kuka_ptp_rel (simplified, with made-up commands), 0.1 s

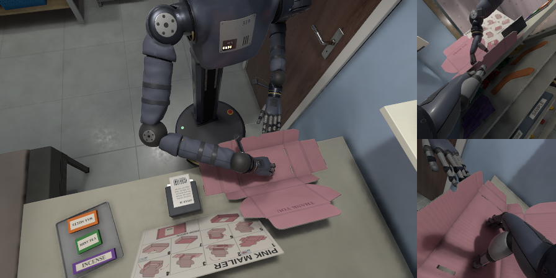R joints 46 28 -69 89 71 -53 -32, 487 -10 836, 1 2 -100, 18 98 2, 91, tips 15 -5 125, 21 100 125, 2 102 125, -12 101 122, -28 100 105. L joints -42 24 -12 123 38 -15 -32, 298 135 799, 38 -24 -90, -77 46 -44, 26, tips 55 -104 74, 26 -141 101, 4 -149 106, -18 -141 102, -40 -121 88. Torso joints 758. Base. Camera 634 -320 1739, -35 17 -92, 36 93 4

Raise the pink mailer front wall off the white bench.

R: GRIP(91.6)
R: SET_thumb({thumb_x 0.2, thumb_y -2.0, thumb_z -1.1})
L: PTP_REL {A1 1.21, A2 -2.26, A3 1.14, A4 1.22, A5 -1.89, A6 -4.92, A7 0.89}
L: GRIP(28.2)
